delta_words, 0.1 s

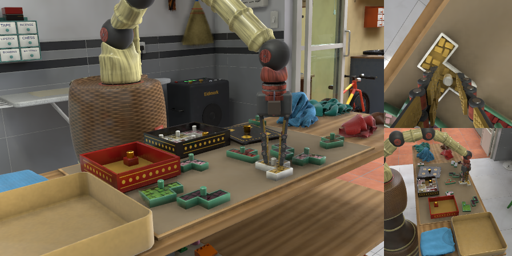R 212 344 1029, 0 100 1, -98 0 19, 27. Base. Camera 398, -1 24 97, 100 4 0

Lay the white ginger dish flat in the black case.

R up 1 near 1 close 27
